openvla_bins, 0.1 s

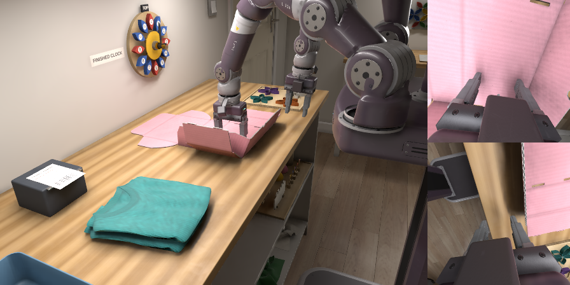R 285 -109 1198, -5 90 43, -88 -24 40, 50. L 57 -15 1122, 7 87 48, 89 17 -43, 75. Base. Camera 492, -3 -90 -43

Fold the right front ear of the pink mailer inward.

128 129 129 129 129 126 135 128 132 129 128 128 128 204 128 128 128
